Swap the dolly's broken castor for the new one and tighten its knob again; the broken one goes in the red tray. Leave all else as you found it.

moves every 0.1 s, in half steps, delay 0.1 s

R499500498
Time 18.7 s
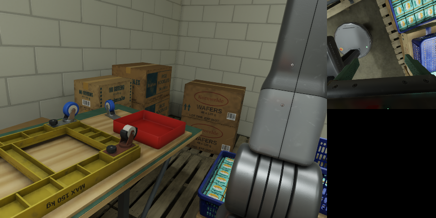C518 R614540413500600500571500571110e559446346

B503497500
B510488500
B518476500
B526465500
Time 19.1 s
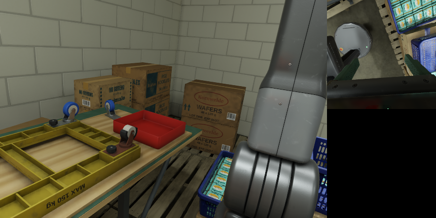C518 R614539416500600500571500571110e560447349

B532458500
B535455500
B535456500
B531460500
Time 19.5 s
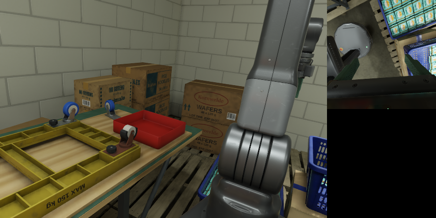C518 R618540441500600500571500571110e563447371

B525467500
B518477500
R498496494 B510488500
hold
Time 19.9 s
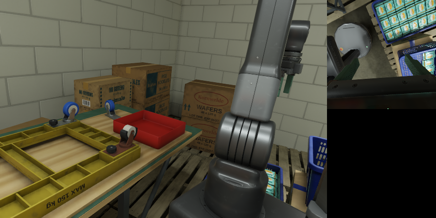C518 R620540457500600500571500571110e565446389

hold
hold
hold
hold
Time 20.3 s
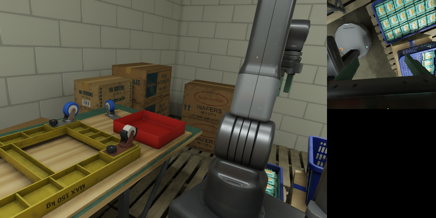C518 R620539457500600500571500571110e565446390

hold
hold
R481500492500506500497
R460502485500512500490
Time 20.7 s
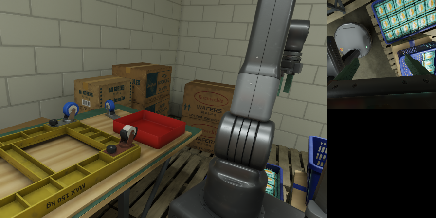C518 R619540457500600500571500570110e565446390

R433502476500520500500
R412502470500528500483
R400504464500532500500
R398504464500532500492
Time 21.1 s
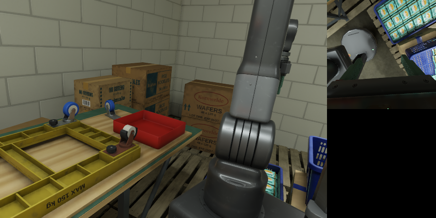C518 R604540451500600500583500556093e559444382

R398504464500532500500
R395506463500532500493
R395506463501532502500
R398504464500534503493
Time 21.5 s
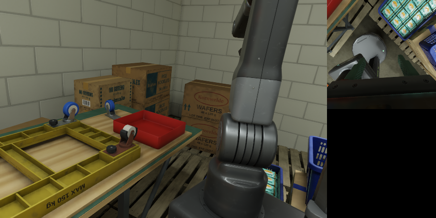C518 R581542443501600500594499534078e552443367

R398504464500534503500
R396506465498532501492
R395506463498532501500
R396506465501532502493
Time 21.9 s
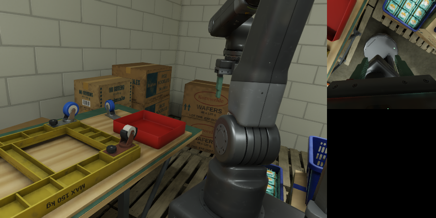C518 R558543435501600500600499509063e554444353

R398506464501532502500
R396508465500534503492
R394508466500534503500
R394508466498532501494
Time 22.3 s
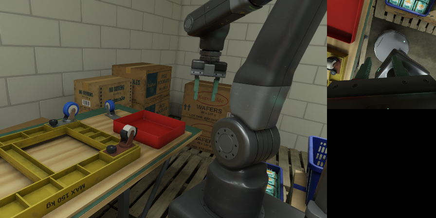C518 R535545427501600501599499484048e562445349

R396510465498532501500
R394510466500534503500
R394510466500534503500
R396512465500532503500
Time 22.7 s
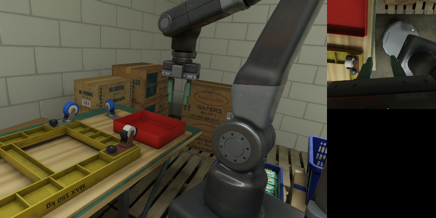C518 R513547419501600500591500459042e566445356

R394514466500532503500
R394518466498532501500
R394520466498534501500
R396524465498534501500
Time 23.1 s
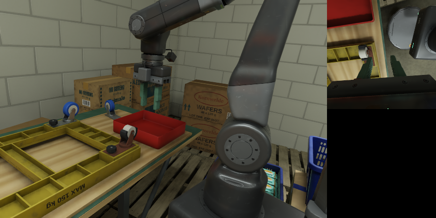C518 R490551411501600500578499438042e556443365

R399532465500532503500
R407540469500532503500
R433550479500526503500
R461556490498518501500
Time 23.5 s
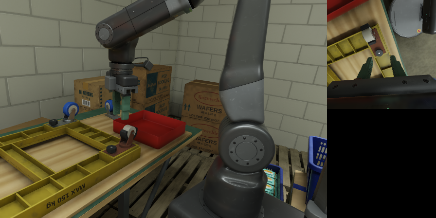C518 R470558404500600500561500421042e538444371

R483546495
R494530499501502502500
hold
R503502500
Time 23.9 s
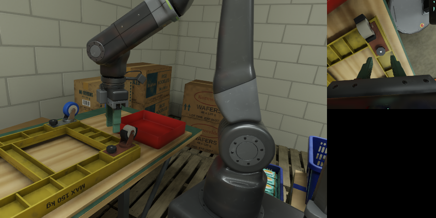C518 R466567403500600500556500417042e528446373

hold
hold
hold
R497516500
R494536499
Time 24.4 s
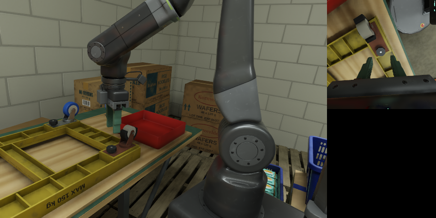C518 R466568403500600500556501417042e528446373

R496552501
R497558502
R500554500
R500544500
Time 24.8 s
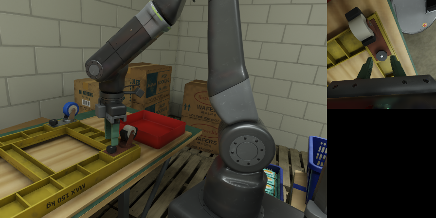C518 R465579403500600500556500417042e518449375

R502532499
R503524500
R503512500
hold
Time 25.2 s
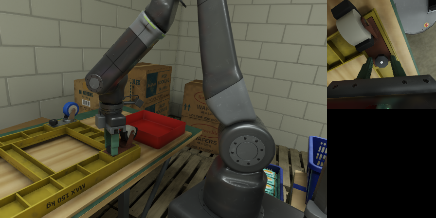C518 R465586403500600500556500417042e511452376

hold
R502498499500500500460
R502498499500500500460
R501500502500500500460
R501500502
hold
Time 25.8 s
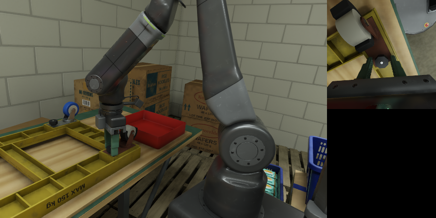C518 R465586403500600500556500417032e511452376

R500498500500500500490
R500498500500500500490
R500498500498500501490
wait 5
R500498500500464500500
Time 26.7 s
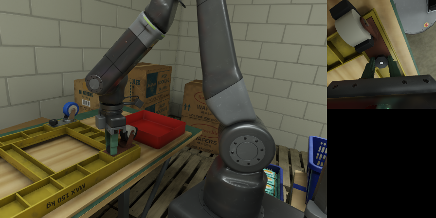C518 R465586403500600500556500417028e511452376

R500498500500426500500
R500498500500404500500
R500498500500394500500
R500498500500390500500
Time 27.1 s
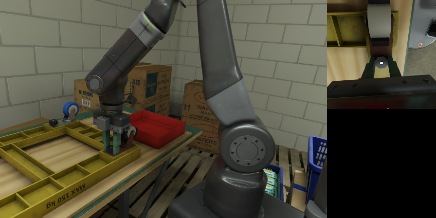C518 R465586403500600500591500459028e511452376

R500498500500392500500
R500498500500392500500
R500498500500392500500
R500498500500392500500
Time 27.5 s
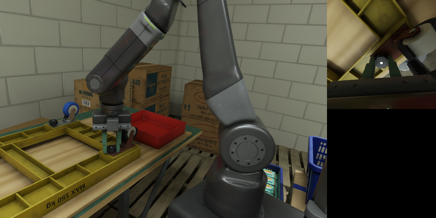C518 R465586403500600500592500539028e511452376

R500498500500392500500
R500498500500392500500
R500498500500392500500
R500498500500390500500
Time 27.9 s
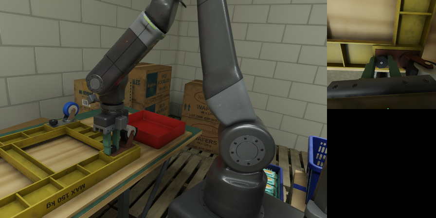C518 R465586403500600500535500594028e511452376

R500498500500390500500
R500498500500392500500
R500498500500392500500
R500498500500392500500
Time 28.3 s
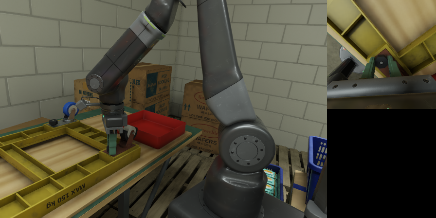C518 R465586403500600500455500589028e511452376

R500498500500392500500
R500498500500392500500
R500498500500392500500
R500498500500392500500
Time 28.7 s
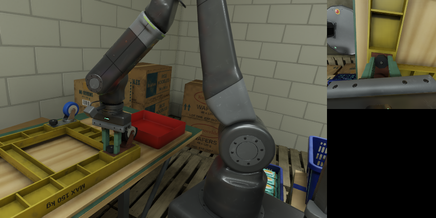C518 R465586403500600500404500528028e511452376

R500498500500392500500
R500498500500392500500
R500498500501394502500
R500498500501404502500
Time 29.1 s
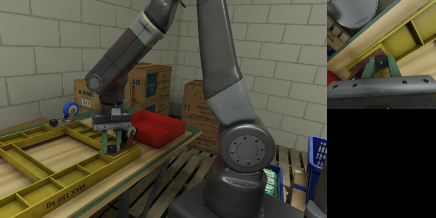C518 R465586403500600500414500449028e511452376

R500498500500422500511
R500498500500454500500
hold
hold
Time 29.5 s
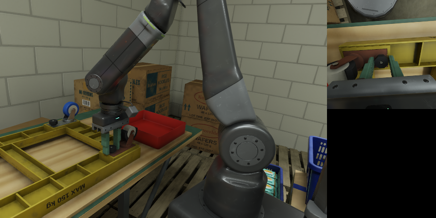C518 R465586403500600500447500415040e511452376

R503500500500506500500
R503500500500536500500
R503500500500572500500
R502498499500594500500
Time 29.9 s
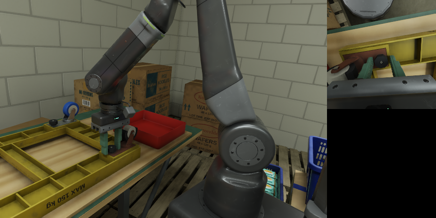C518 R465586403500600500432500427039e511452376

R502498499500602500500
R503500500501606502500
R503500500501608502500
R502498499500608500500
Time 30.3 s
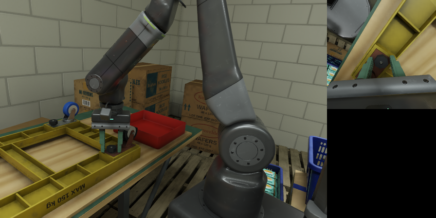C518 R465586403500600500400500496039e511452376

R500498500500608500500
R501500502500608500500
R503500500500608500500
R502498499500608500500
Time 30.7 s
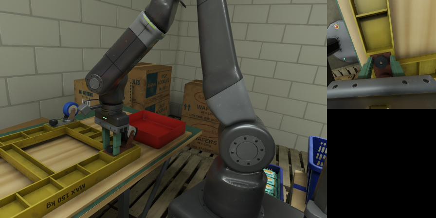C518 R465586403500600500430500571039e511452376

R502498499500606500500
R501500502500608500500
R501500502500608500500
R502498499500608500500
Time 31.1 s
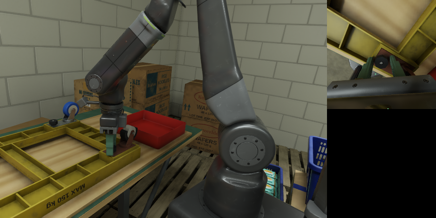C518 R465586403500600500505500600039e511452376

R502498499500608500500
R503500500500608500500
R503500500500608500500
R502500499501606502500
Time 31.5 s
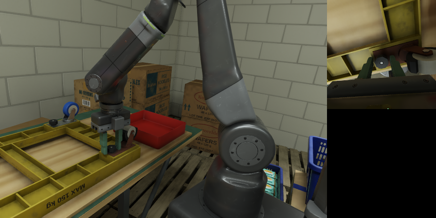C518 R465586403501600500577500564039e511452376

R500498500501606502500
R501498502500608500500
R501498502498608501500
R502500499500608500500
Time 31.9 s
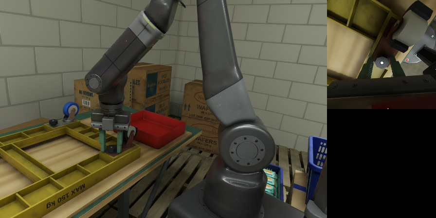C518 R465586403500600500599500488039e511452376

R502500499500608500500
R502500499501608502500
R503498500501604502500
R503498500500586500500
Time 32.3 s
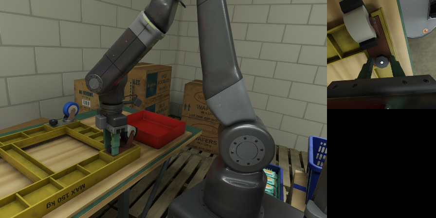C518 R465586403500600500558500419039e511452376

R500500500500562500500
R500500500500534500500
hold
hold
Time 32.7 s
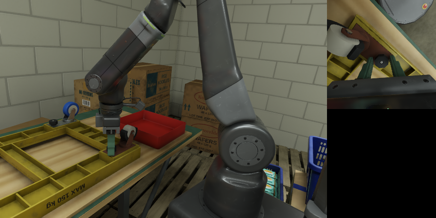C518 R465586403500600500523500403039e511452376

R503498500500500500460
hold
hold
hold
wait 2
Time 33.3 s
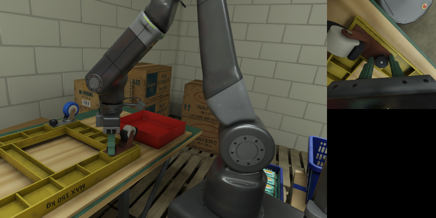C518 R465586403500600500523500403029e511452376

hold
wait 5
R503498500500464500500
R503498500500426500500
R503498500500408500500
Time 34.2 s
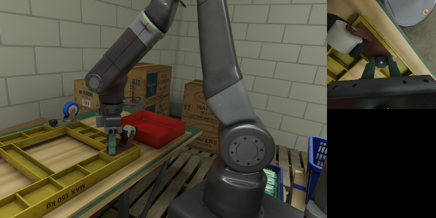C518 R465586403500600500541500409028e511452376

R503498500500398500500
R503498500500394500500
R503498500500394500500
R503498500500394500500
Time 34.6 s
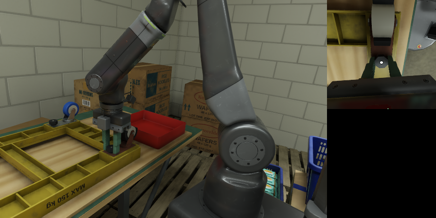C518 R465586403500600500593500463028e512452376

R503498500500394500500
R503498500500394500500
R503498500500394500500
R503498500500394500500
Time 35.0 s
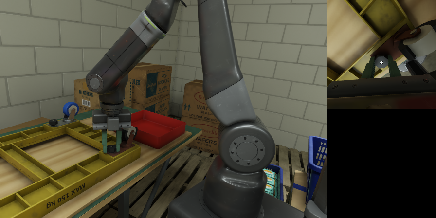C518 R465586403500600500591500542028e512452376

R503498500500394500500
R503498500500394500500
R503498500500394500500
R503498500500394500500
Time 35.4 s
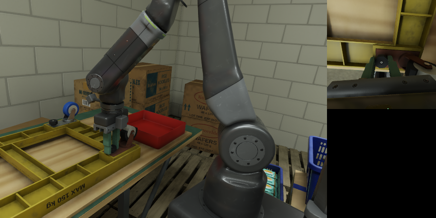C518 R465586403500600500532500595028e512451376

R503498500500394500500
R503498500500394500500
R503498500502394499500
R503498500502394499500
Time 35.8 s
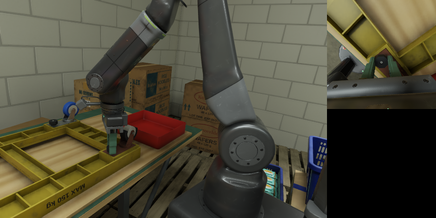C518 R465586403500600500453500588028e512451376

R503498500500394500500
R503498500500392500500
R503498500502392499500
R503498500500394500500
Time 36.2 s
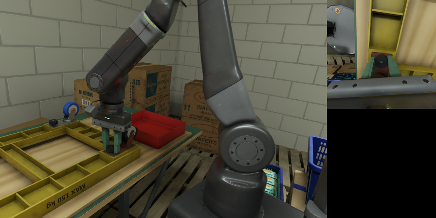C518 R465586403500600500404500526028e512452376

R503498500500394500500
R503498500500394500500
R503498500500396500500
R503498500500406500500
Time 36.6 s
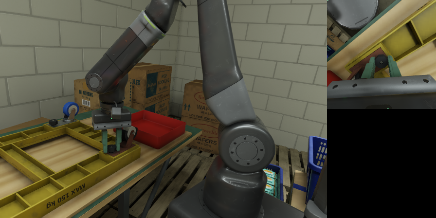C518 R465586403500600500414500449028e512452376

R503498500500422500511
R503498500500454500500
hold
hold
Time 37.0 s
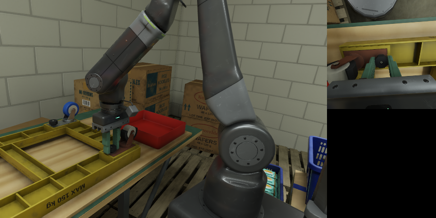C518 R465586403500600500447500415028e512452376

hold
hold
R500500500501506502500
R500500500501536502500
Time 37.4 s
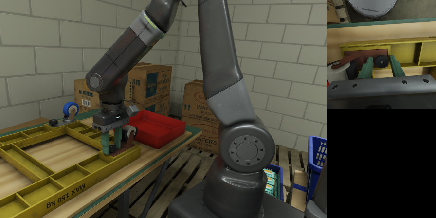C518 R465586403500600500446500416039e512452376

R502500499500570500500
R502498499500592500500
R500498500500604500500
R503500500500608500500
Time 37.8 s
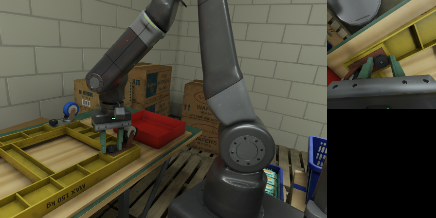C518 R465586403500600500410500457039e512451376

R503500500500608500500
R503498500500606500500
R500498500500608500500
R500500500500608500500
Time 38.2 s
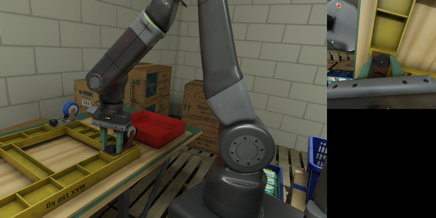C518 R465586403500600500407500537039e512451376

R502500499500608500500
R503498500500608500500
R503498500500608500500
R500500500500608500500
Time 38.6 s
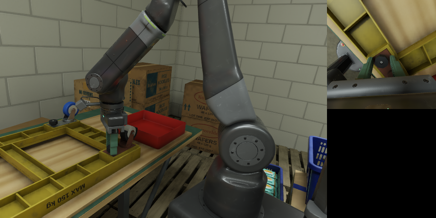C518 R465586403500600500465500594039e512452376

R502500499500606500500
R503500500500606500500
R503498500500608500500
R500498500500608500500
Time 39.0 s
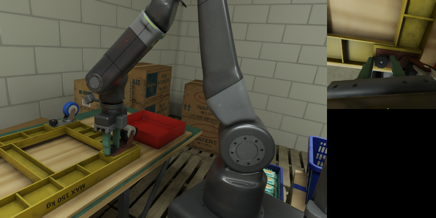C518 R465586403500600500544500590039e512452376

R500498500500608500500
R503500500500608500500
R503500500501608502500
R502500499501608502500
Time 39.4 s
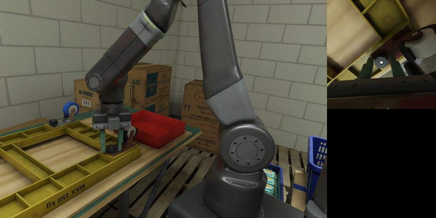C518 R465586403500600500596500528039e512452376

R502498499500608500500
R503498500500608500500
R501500502500606500500
R500500500500606500500
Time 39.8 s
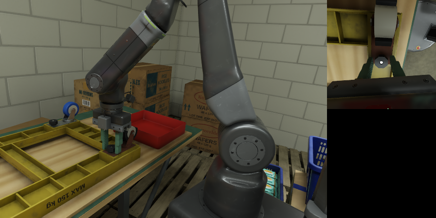C518 R465586403500600500586500448039e512451376

R500498500500604500500
R502498499501586502500
R503500500501564502500
R503500500500534500500
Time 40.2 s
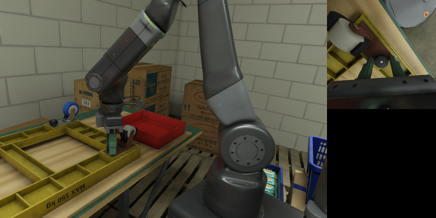C518 R465586403500600500532500405039e512452376

R503498500500510500500
hold
R502500499500500500460
R500500500
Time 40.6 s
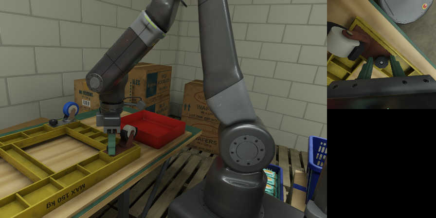C518 R466586403500600500522500403039e512451376

hold
hold
hold
hold
R503498500500464500500
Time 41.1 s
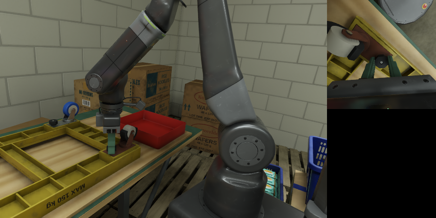C518 R465586403500600500522500403028e512452376

R503498500500426500500
R503498500500408500500
R503498500500398500500
R503498500500394500500
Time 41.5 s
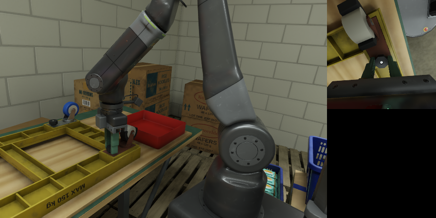C518 R465586403500600500571500429028e512452376

R503498500500394500500
R503498500500394500500
R503498500500394500500
R503498500500394500500
